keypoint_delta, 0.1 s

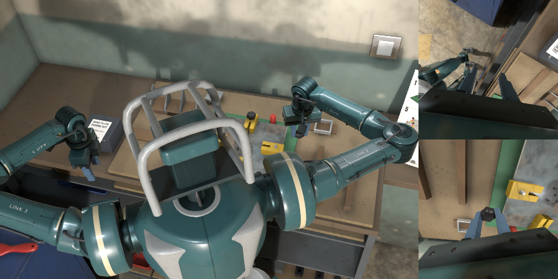R 186 1164 1009, -1 100 9, -100 0 -9, 29. L -435 1059 825, 0 100 0, 5 0 100, 48. Base. Camera 1280, -7 76 65, 100 9 0

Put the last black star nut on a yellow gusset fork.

R455494484465500503524500499 L500500500 B500500500
